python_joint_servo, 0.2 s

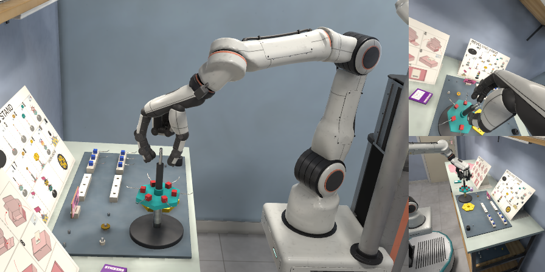R joints -25 -13 108 -49 70 42, 533 139 237, 3 6 -100, 91 -42 0, 37, tips 21 37 177, 34 95 178, 9 96 178, -14 57 93, -30 56 85. Torso joints 334. Base. Camera 543 1111 721, -11 -91 -40, -99 8 9
arm.servo_j([-0.441, -0.226, 1.893, -0.852, 1.228, 0.724])
arm.gripper.move(0.037)
arm.move_thumb(0.021, 0.037, 0.177)
arm.move_index(0.034, 0.095, 0.178)
arm.move_middle(0.009, 0.096, 0.178)
arm.move_ring(-0.014, 0.057, 0.093)
arm.move_little(-0.030, 0.056, 0.085)
torso.move(0.334)
base.move(0.000, 0.000, 0.000)

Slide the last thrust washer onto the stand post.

arm.servo_j([-0.405, -0.258, 1.885, -0.832, 1.252, 0.657])
arm.gripper.move(0.038)
arm.move_thumb(0.021, 0.036, 0.177)
arm.move_ring(-0.014, 0.057, 0.094)
arm.move_little(-0.030, 0.056, 0.084)
